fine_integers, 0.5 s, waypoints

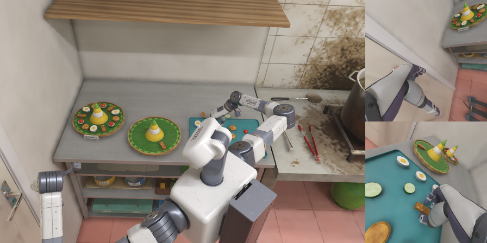R 430 -549 27, -1 0 -100, 68 73 0, 18, tips 15 24 124, 15 70 125, 6 44 74, -10 41 66, -21 39 59. L 492 386 245, 0 0 -100, -100 0 0, 96, tips 15 12 123, 21 -106 124, 4 -106 125, -13 -107 122, -28 -104 102. Base. Camera -299 550 1268, 49 -54 -68, -72 -70 4
43014,-54926,2669,-11515,-29140,8,1794,1492,2387,12402,1526,7010,12534,606,4352,7401,-989,4051,6571,-2145,3912,5932,49194,38552,24483,22214,-22206,-6,9600,1501,1197,12309,2111,-10565,12424,398,-10619,12530,-1256,-10691,12154,-2815,-10436,10223,0,0,0

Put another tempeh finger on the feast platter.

42928,-54934,2008,-11522,-29144,12,1679,1487,2592,12402,1521,6735,12533,600,4347,7350,-991,4050,6582,-2119,3915,5938,49161,38584,24487,22218,-22206,2,9600,1499,1197,12309,2112,-10565,12424,398,-10619,12530,-1257,-10691,12154,-2816,-10436,10223,-6,3,1
